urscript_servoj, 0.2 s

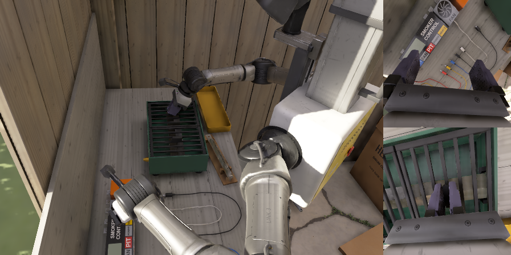R joints 68 22 -77 96 -120 70 23, 561 17 131, 31 37 -88, 76 -64 0, 12. L joints 64 129 -74 137 -70 50 -6, 240 483 249, 40 -23 -89, -20 -97 16, 94. Torso joints 323. Base. Camera -161 768 965, 47 -58 -66, -74 -67 6
servoj([1.1914, 0.3762, -1.3372, 1.6842, -2.0974, 1.2300, 0.3958]) # right
rq_move(223) # right
servoj([1.1166, 2.2473, -1.2891, 2.3928, -1.2279, 0.8696, -0.0980]) # left
rq_move(0) # left
set_torso([0.323])
set_base([0.000, 0.000, 0.0000])

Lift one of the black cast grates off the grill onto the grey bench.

servoj([1.2028, 0.3766, -1.3306, 1.6892, -2.0869, 1.2416, 0.3975]) # right
rq_move(255) # right
servoj([1.1162, 2.2460, -1.2886, 2.3925, -1.2282, 0.8693, -0.0970]) # left
